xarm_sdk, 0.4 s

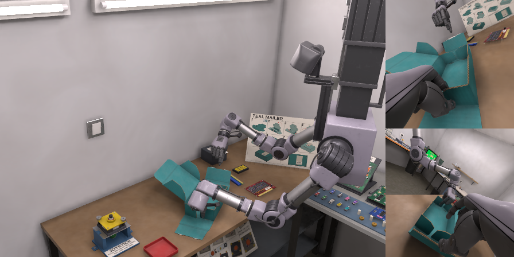R 564 -202 155, 1 32 -95, 4 95 32, 29, tips 15 16 124, 23 77 125, 5 43 74, -11 40 66, -27 37 59. L 559 100 30, -7 -23 -97, -42 89 -18, 0, tips 13 -39 123, 21 -49 125, 5 -45 63, -12 -43 55, -28 -40 50. Base. Camera 149 1513 1119, 29 -87 -40, -95 -32 2
right.set_servo_cartesian([564.1, -202.4, 155.1, 161.4, -0.3, 177.9])
right.set_gripper_position(255)
right.move_thumb(14.9, 16.2, 123.9)
right.move_index(23.2, 76.7, 125.4)
right.move_middle(5.0, 43.5, 74.2)
right.move_ring(-11.3, 40.2, 66.2)
right.move_little(-27.0, 37.2, 59.2)
left.set_servo_cartesian([558.7, 99.5, 29.9, -169.7, -8.9, -156.4])
left.set_gripper_position(0)
left.move_thumb(12.9, -38.8, 123.5)
left.move_index(20.5, -48.7, 125.1)
left.move_middle(5.0, -45.1, 62.8)
left.move_ring(-11.8, -43.3, 55.1)
left.move_little(-27.8, -40.2, 50.2)
base.move(0.0, 0.0, 0.0)

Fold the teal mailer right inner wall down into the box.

right.set_servo_cartesian([562.4, -260.7, 112.0, 166.9, -0.2, 176.4])
right.move_thumb(15.0, 16.3, 123.9)
right.move_middle(5.0, 43.5, 74.3)
right.move_ring(-11.3, 40.2, 66.3)
right.move_little(-27.2, 37.1, 59.3)
left.set_servo_cartesian([557.0, 98.0, 24.9, -169.9, -9.9, -156.7])
left.move_thumb(19.7, -56.8, 116.4)
left.move_index(18.5, -30.5, 116.0)
left.move_middle(5.0, -44.9, 63.3)
left.move_ring(-11.6, -42.7, 56.0)
left.move_little(-27.4, -39.7, 51.0)
base.move(0.0, -0.1, 0.0)
